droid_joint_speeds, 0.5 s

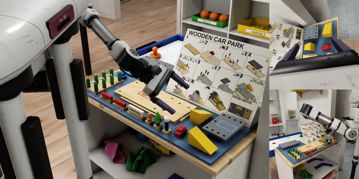R joints -9 118 105 140 -32 -25 -55, 393 -434 166, -8 -79 -60, -86 37 -36, 110. Torso joints 618. Base. Camera -598 -461 757, 86 16 -49, 16 -99 -4

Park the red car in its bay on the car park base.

[0.05, -0.08, -0.04, -0.01, -0.17, -0.17, 0.00, 0.00, 0.000, 0.000, 0.000, 0.000]
